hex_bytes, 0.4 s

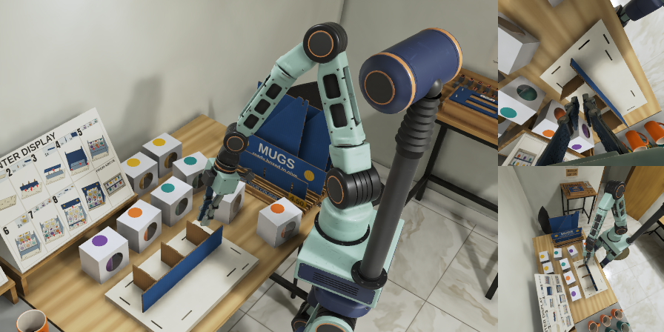R -22 1254 1255, -26 96 -13, 47 1 -88, 12. Base. Camera 1388, 6 64 77, 100 -9 0

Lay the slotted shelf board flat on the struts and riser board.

C554D266293A7C9BE6E9B800800800
